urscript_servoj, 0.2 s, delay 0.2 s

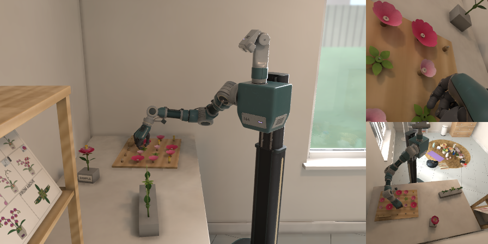R joints -33 47 55 86 73 -74 -54, 270 -628 30, -9 -14 -99, 97 21 -12, 10, tips 18 29 106, 18 65 108, 6 44 74, -10 40 66, -21 39 59. Torso joints 697. Base. Camera 1376 856 727, -67 -69 -28, -72 69 0
servoj([-0.5759, 0.8142, 0.9570, 1.4983, 1.2797, -1.2962, -0.9473])
rq_move(227)
set_thumb([0.018, 0.029, 0.106])
set_index([0.018, 0.065, 0.108])
set_middle([0.006, 0.044, 0.074])
set_ring([-0.010, 0.040, 0.066])
set_little([-0.021, 0.039, 0.059])
set_torso([0.697])
set_base([0.000, 0.000, 0.0000])

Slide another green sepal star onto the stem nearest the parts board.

servoj([-0.5705, 0.8084, 0.9463, 1.4874, 1.2775, -1.2858, -0.9583])
set_ring([-0.010, 0.041, 0.066])
set_base([0.000, 0.000, -0.0002])
